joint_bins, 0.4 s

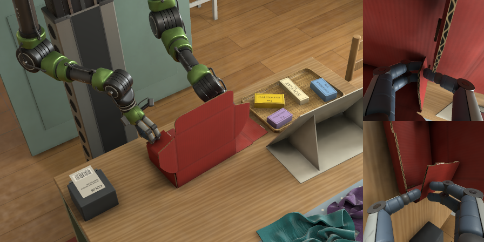R joints -26 -13 107 6 -84 19, 445 -51 86, 72 19 -67, 69 -2 73, 13, tips 0 -13 128, 12 19 131, -12 14 131. L joints -11 9 77 -30 -86 -70, 533 165 26, 18 -19 -97, -4 98 -20, 0, tips 0 6 127, 12 -9 130, -12 -6 128. Torso joints 753. Base. Camera 1532 -592 1293, -63 38 -68, 57 82 -7

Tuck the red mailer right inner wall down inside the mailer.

130 130 125 127 127 113 64 128 122 129 128 134 129 128 134 128 128 129 127 128 128 128 0 128 128 128 128 128 127 128 127 129 128 128 128 128
